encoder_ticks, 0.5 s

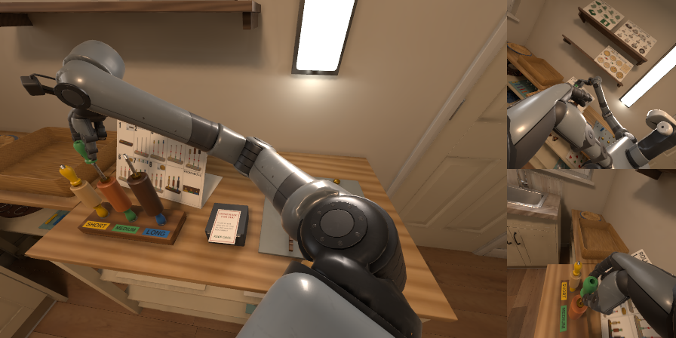R joints 64 41 -29 97 59 -91 56, 656 -84 310, -9 32 -94, 100 4 -8, 4, tips 17 32 123, 25 61 124, 6 45 63, -14 43 56. L joints 16 59 68 114 -39 102 -105, 169 295 547, -27 -93 -24, -96 28 -1, 96, tips 17 13 122, 29 -106 123, 6 -107 125, -18 -107 121. Torso joints 584. Base. Head -49 40. Camera 106 -65 569, 50 -58 -64, -76 -65 0
2775,2513,1716,3148,2725,1012,2680,4,17,32,123,25,61,124,6,45,63,-14,43,56,2235,2722,2821,3348,1609,3212,857,96,17,13,122,29,-106,123,6,-107,125,-18,-107,121,584,0,0,2048,1486,2502

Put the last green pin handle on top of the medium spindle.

2769,2513,1715,3151,2722,1016,2680,0,20,43,120,24,49,120,6,45,63,-13,42,57,2235,2722,2821,3348,1609,3212,857,96,17,13,122,29,-106,123,6,-107,125,-18,-107,121,584,0,0,2048,1485,2501
